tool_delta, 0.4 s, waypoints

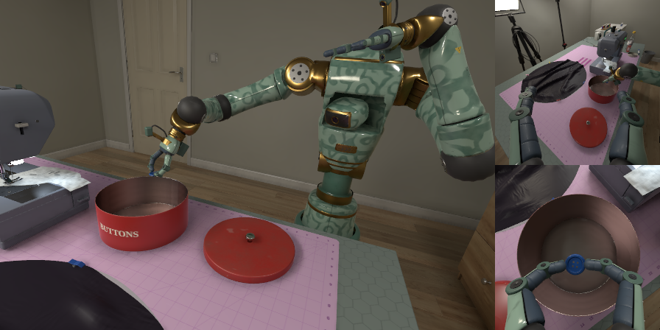R -199 241 529, -45 82 -36, -61 0 79, 17, tips 0 -16 84, 0 11 85. L 156 -45 449, -92 30 -25, -23 10 97, 83, tips 0 50 96, 0 -49 97. Camera 369, 3 35 94, 100 -8 0

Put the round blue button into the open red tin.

R489501568499501500486t500503499i500496498 L500500500500500500500
